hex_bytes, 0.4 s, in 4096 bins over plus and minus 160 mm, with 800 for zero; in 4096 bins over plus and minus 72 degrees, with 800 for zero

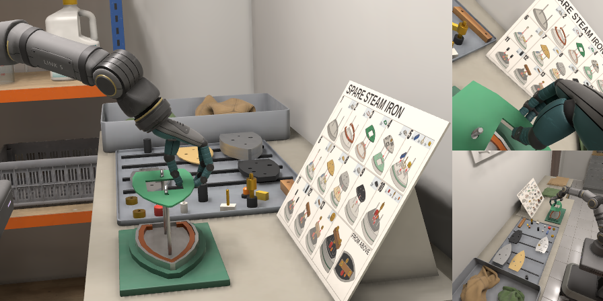R -77 334 1158, -1 100 2, 100 1 7, 16, tips 11 23 104, 17 52 105, 4 53 105. Base. Camera 467, -1 24 97, 100 4 0

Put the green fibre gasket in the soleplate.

7F87FD8787FD7F3803FC080D80B7F4800800800800800800800800800
